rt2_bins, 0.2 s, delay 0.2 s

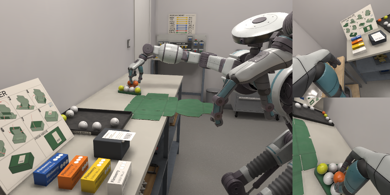R 612 -778 84, 0 0 -100, 95 31 0, 23, tips 22 27 154, 23 86 155, 9 56 79. L 518 521 277, 0 0 -100, -100 0 0, 119, tips 21 14 152, 30 -130 154, 6 -130 154. Base. Camera 862 1070 494, -17 -95 -28, -98 18 1

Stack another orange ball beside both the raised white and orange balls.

0 128 128 128 128 128 128 188 128 124 128 127 133 128 128 128 131 128 128 128 128 128 128 0 128 128 128 128 128 128 128 128 128 128 128 128
